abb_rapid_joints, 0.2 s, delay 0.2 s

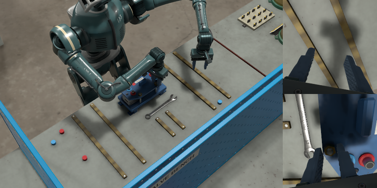R joints 69 -3 -77 91 -112 103 169, 360 103 950, 0 1 -100, -98 -18 -1, 25. L joints 111 65 -122 104 95 -75 -2, 438 347 962, 0 0 -100, -62 -78 0, 52. Torso joints 428. Base. Camera 1197 -698 2364, -47 39 -80, 64 77 0
T_ROB_R: MoveAbsJ [68.5,-3.3,-77.3,91.5,-112.0,103.1,169.2], vmax, fine, tool0;
T_ROB_R: g_MoveTo 24.8;
T_ROB_L: MoveAbsJ [110.6,65.0,-121.9,104.3,95.1,-75.1,-2.4], vmax, fine, tool0;
T_ROB_L: g_MoveTo 51.8;
Set_torso [428.1];
Set_base [0.0,0.0,0.0];

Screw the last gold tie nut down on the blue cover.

T_ROB_R: MoveAbsJ [71.5,-2.7,-79.6,91.6,-108.7,100.8,141.9], vmax, fine, tool0;
